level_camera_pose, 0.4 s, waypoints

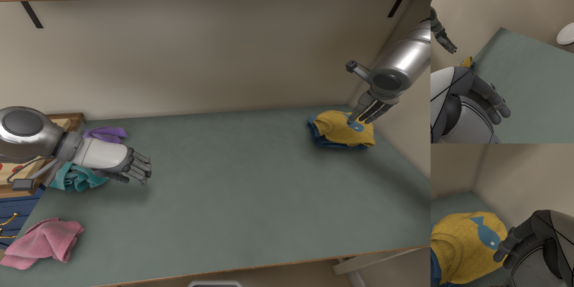R 453 363 462, -7 99 13, 88 0 47, 31, tips 15 27 135, 25 74 136, 7 74 135, -11 75 132. L -218 409 262, 15 97 17, -99 15 0, 35, tips 14 -25 134, 25 -76 136, 6 -76 136, -11 -77 132. Base. Head 0 46. Camera 1342, 0 72 69, 100 0 0
R613591365493599513588500547031t500500500i500500500m500500500r500500500 L446602315515597517401515500035t500500500i500500500m500500500r500500500 B500500500 E500500

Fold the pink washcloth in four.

R612590365493599513588500547031t500501500 L445602315515597517401515500035t500499500m500501500r499500500 B457571499
